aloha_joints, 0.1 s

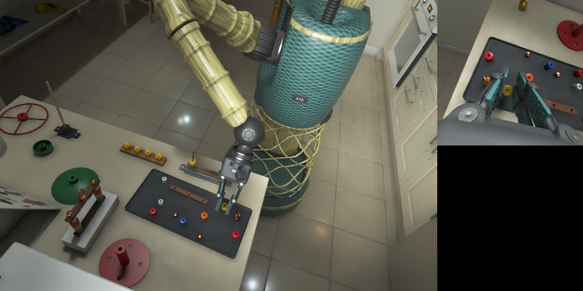R joints 134 35 40 123 68 51 96, 741 -150 56, 58 -3 -82, -6 -100 0, 20. Torso joints 451. Base. Camera 1188 -121 818, -65 -11 -75, -30 95 11
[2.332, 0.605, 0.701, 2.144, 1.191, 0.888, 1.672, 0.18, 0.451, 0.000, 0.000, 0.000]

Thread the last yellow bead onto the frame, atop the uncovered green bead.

[2.426, 0.658, 0.695, 2.191, 1.270, 0.902, 1.596, 0.00, 0.451, 0.000, 0.000, 0.000]
